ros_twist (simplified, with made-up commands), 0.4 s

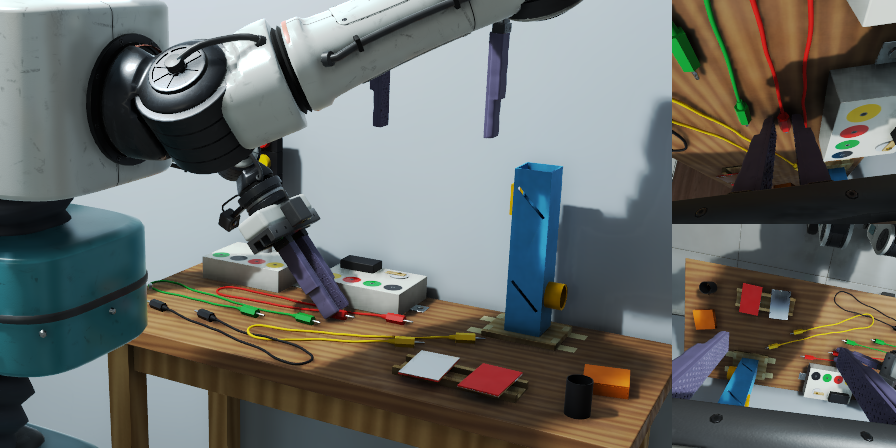R 429 -309 315, 0 0 -100, 0 100 0, 128. L 535 -126 19, -1 -64 -77, 100 -2 0, 20. Base. Camera -644 -724 493, 86 44 -26, 46 -89 2

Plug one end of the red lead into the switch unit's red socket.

right_twist: {linear: {x: 0.000, y: 0.000, z: 0.000}, angular: {x: 0.00, y: 0.00, z: 0.00}}
right_gripper: {position: 0.128}
left_twist: {linear: {x: 0.000, y: 0.000, z: 0.000}, angular: {x: 0.00, y: 0.00, z: 0.00}}
left_gripper: {position: 0.000}
cmd_vel: {linear: {x: 0.000, y: 0.000}, angular: {z: 0.000}}
